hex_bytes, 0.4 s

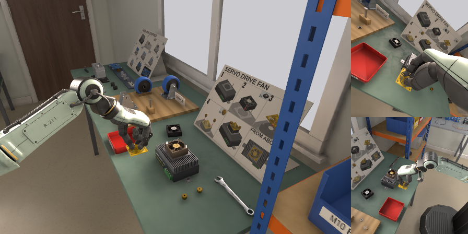R -135 491 663, 0 100 -1, 88 0 47, 5, tips 20 43 149, 30 66 150, 8 68 150, -13 51 68. Camera 592, 0 50 86, 100 0 0

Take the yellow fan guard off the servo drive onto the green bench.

8167D1A94800800800FFF7FF80180A8008008008057FF801800800800
